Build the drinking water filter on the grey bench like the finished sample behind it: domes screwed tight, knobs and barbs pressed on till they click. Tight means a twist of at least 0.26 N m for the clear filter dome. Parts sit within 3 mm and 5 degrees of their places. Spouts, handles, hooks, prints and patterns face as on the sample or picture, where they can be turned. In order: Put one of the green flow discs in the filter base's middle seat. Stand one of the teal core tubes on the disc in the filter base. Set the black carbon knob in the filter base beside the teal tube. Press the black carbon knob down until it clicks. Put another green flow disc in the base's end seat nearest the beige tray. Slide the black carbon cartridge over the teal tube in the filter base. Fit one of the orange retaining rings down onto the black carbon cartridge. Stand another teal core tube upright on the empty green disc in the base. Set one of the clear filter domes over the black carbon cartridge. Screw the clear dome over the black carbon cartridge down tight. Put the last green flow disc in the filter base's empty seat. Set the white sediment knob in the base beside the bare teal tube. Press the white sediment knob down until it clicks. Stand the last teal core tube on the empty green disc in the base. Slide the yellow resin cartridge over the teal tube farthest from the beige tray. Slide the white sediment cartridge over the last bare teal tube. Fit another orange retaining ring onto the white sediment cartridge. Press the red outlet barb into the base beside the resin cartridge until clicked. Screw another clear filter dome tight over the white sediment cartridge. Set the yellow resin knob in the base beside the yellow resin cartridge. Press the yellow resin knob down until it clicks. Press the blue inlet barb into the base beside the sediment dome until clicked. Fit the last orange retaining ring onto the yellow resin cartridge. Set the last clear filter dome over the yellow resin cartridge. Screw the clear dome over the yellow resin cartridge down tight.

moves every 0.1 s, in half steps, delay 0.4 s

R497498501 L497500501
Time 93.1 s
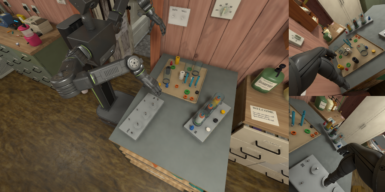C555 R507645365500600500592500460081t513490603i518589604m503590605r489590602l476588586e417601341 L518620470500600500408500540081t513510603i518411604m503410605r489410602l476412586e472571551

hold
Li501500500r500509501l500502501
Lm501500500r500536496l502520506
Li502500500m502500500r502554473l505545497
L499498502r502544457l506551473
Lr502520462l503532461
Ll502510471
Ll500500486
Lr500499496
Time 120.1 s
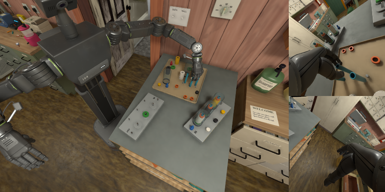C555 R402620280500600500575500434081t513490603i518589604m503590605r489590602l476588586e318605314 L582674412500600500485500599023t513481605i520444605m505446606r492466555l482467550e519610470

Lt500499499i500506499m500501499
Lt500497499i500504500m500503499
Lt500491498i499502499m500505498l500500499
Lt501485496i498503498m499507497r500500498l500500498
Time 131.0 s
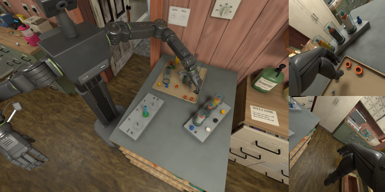C555 R402620280500600500575500434081t513490603i518589604m503590605r489590602l476588586e318605314 L580679391500600500434500575022t512478605i520443605m505443605r492466555l482467550e522612465

hold
hold
hold
hold
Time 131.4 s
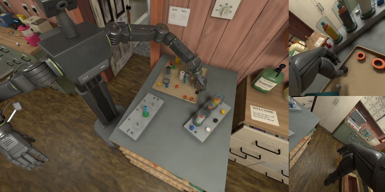C555 R402620280500600500575500434081t513490603i518589604m503590605r489590602l476588586e318605314 L591687396500600500426500567022t512478605i520443605m505443605r492466555l482467550e523616459

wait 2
L497498498
hold
L497498498
hold
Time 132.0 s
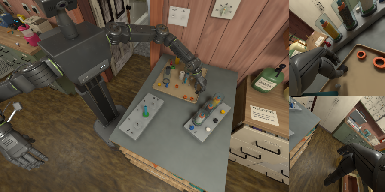C555 R402620280500600500575500434081t513490603i518589604m503590605r489590602l476588586e318605314 L592688397500600500425500566022t512478605i520443605m505443605r492466555l482467550e523617459

hold
hold
Lt500499500i500501500m500501500
hold
L499504502
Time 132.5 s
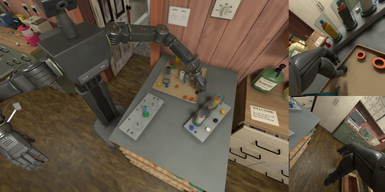C555 R402620280500600500575500434081t513490603i518589604m503590605r489590602l476588586e318605314 L591688396500600500425500567022t512478605i520443605m505443605r492466555l482467550e523617459

L499512502
L497516501
L494516501
L487510502
L477506503
L470500503
L466500505
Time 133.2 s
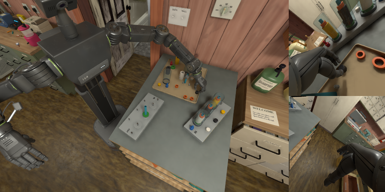C555 R402620280500600500575500434081t513490603i518589604m503590605r489590602l476588586e318605314 L591689396500600500425500566020t513477605i520444605m505444605r492466555l482467550e523618458

L465500504
L466500505
L466500502
L467498503
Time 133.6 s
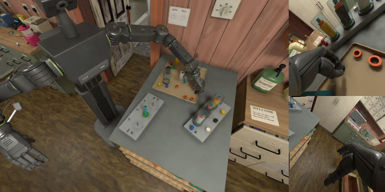C555 R402620280500600500575500434081t513490603i518589604m503590605r489590602l476588586e318605314 L589691396500600500425500566020t513477605i520444605m505444605r492466555l482467550e523618460

L476496501
L486492501
L494484501
L499476502
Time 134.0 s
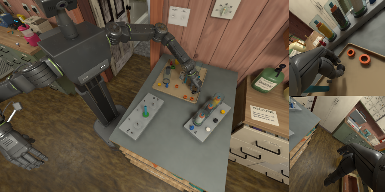C555 R402620280500600500575500434081t513490603i518589604m503590605r489590602l476588586e318605314 L584691397500600500425500566020t513477605i520444605m505444605r492466555l482467550e521616464

L499478502
hold
hold
hold
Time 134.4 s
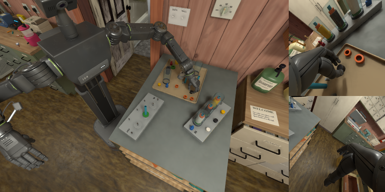C555 R402620280500600500575500434081t513490603i518589604m503590605r489590602l476588586e318605314 L581690397500600500425500566020t513477605i520444605m505444605r492466555l482467550e521616466

hold
L502500501t500503500i500497500m500497500
L503502499t500509500i500492500m500492500
L503502499t500511500i500490500m500490500
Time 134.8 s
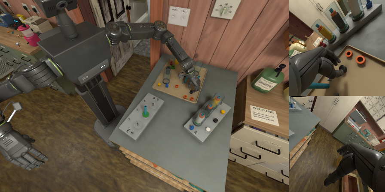C555 R402620280500600500575500434081t513490603i518589604m503590605r489590602l476588586e318605314 L581687397500600500425500566020t513477605i520444605m505444605r492466555l482467550e520615466

Lt500508500
hold
hold
hold
hold
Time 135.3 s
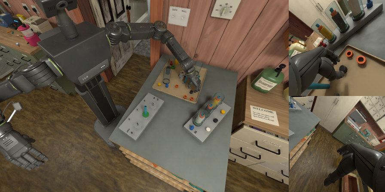C555 R402620280500600500575500434081t513490603i518589604m503590605r489590602l476588586e318605314 L581688397500600500425500566034t512484605i520437605m505437605r492466555l482467550e521615466

L498518503t500496500i500503500m500503500
L498534503t500494500i500505500m500505500
L497534505t500494500m500505500
L498520503t500495500i500505500m500505500
Lt500495500i500504500m500506500
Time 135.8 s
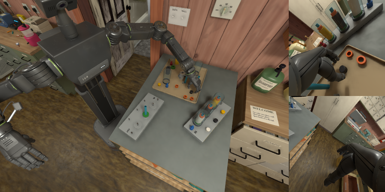C555 R402620280500600500575500434081t513490603i518589604m503590605r489590602l476588586e318605314 L581688397500600500425500566041t512488605i520434605m505434605r492466555l482467550e521615466

Lt500496500i500504500m500505500
Lt500495500i500504500m500506500
Lt500495500i500504500m500506500
Lt500495500i500504500m500506500
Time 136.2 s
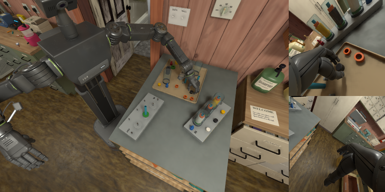C555 R402620280500600500575500434081t513490603i518589604m503590605r489590602l476588586e318605314 L581693397500600500425500567028t512481605i520440605m505440606r492466555l482467550e521617465

Lt500500499i500504500m500500499
Lt500498499i500501500m500502499
Lt501491498i500502500m500505498
Lt501485496i499504498m500508497r500500498l500500498
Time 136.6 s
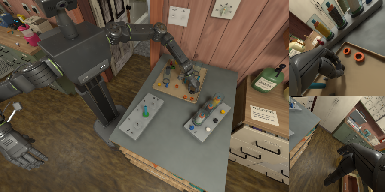C555 R402620280500600500575500434081t513490603i518589604m503590605r489590602l476588586e318605314 L581693397500600500425500566020t513477605i520445605m505446606r492466555l482467550e521617465

L497494501l501500498
L492476498500506500500t501487497r500500498
L479454492500514500500r500500498l501499498
L452440482500526500500r500500498
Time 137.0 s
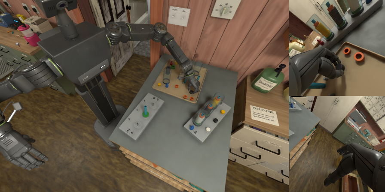C555 R402620280500600500575500434081t513490603i518589604m503590605r489590602l476588586e318605314 L581693397500600500425500566018t513477605i520446606m505446606r492466555l482467550e521617465

L422436471500538500500
L398442463500546500500t500486496i499505499m500508497r500500498l500500498
L385448458500550500500t501485496i499506499r500500498
L382454456499550502500t501483495i499507499m499509497r500500498l500500498e492474521
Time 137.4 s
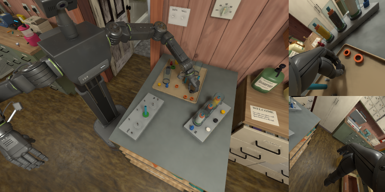C555 R402620279500600500575500434081t513490603i518589604m503590605r489590602l476588586e318605314 L580689396500600500428500569017t513476605i520446605m505446606r492466552l482466547e521616466

L380456455499550502500i499507498r500499498l500500498
L380458455499550502500m499510496r500499498
L380458455499550502500l500499499
L380458455499550502500
